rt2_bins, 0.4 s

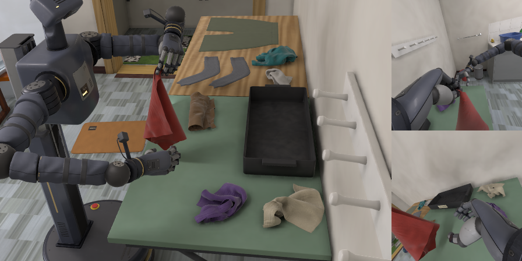R 480 -280 217, -11 92 -37, 99 12 0, 43, tips 15 18 124, 21 76 126, 4 76 125, -12 76 122, -28 78 109. L 443 -75 403, -32 -41 -85, -41 87 -26, 0, tips 14 -50 122, 22 -55 127, 3 -48 125, -13 -47 122, -27 -49 109. Base. Camera 801 -1345 1019, -16 82 -55, 99 15 -6

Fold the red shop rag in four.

0 137 141 132 123 128 148 142 128 128 128 128 128 128 128 128 128 128 128 128 128 128 128 120 140 128 128 128 75 255 128 128 128 128 128 128 128 128 128 128 128 128 128 128 128 128 128 128
